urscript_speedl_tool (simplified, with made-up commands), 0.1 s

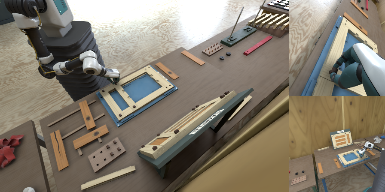R -238 680 659, 0 100 0, 85 0 52, 2, tips 15 35 124, 16 59 125, 6 45 62, -10 43 56, -22 41 51. Base. Camera 1560, -5 79 61, 100 6 0

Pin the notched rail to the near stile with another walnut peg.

speedl(in_tool([0.000, -0.004, 0.023, 0.00, 0.00, 0.00]), a=5)
rq_move(255)
set_thumb([0.000, 0.000, 0.000])
set_index([0.000, 0.000, 0.000])
set_middle([0.000, 0.000, 0.000])
set_ring([0.000, 0.000, 0.000])
set_little([0.000, 0.000, 0.000])
set_base([0.000, 0.000, 0.00])
